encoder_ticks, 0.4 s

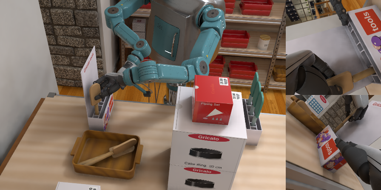R joints 82 -8 -97 81 -160 76 -95, 512 156 1156, 40 4 -92, 88 27 39, 32, tips 56 104 74, 28 147 92, 4 154 102. L joints 68 30 -23 57 83 -66 -115, 694 278 1297, 86 -7 -50, 9 100 0, 1, tips 15 -39 123, 19 -57 124, 2 -55 125. Torso joints 488. Camera 1095 1087 2041, -47 -61 -64, -80 61 0
2978,1955,941,2968,231,2907,970,32,56,104,74,28,147,92,4,154,102,2817,2392,1782,2699,2992,1292,744,1,15,-39,123,19,-57,124,2,-55,125,488

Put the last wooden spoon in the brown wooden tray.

2977,1955,942,2964,240,2905,965,27,56,104,74,27,143,97,4,153,102,2824,2392,1781,2698,2991,1287,749,0,20,-76,102,20,-33,113,4,-42,118,488
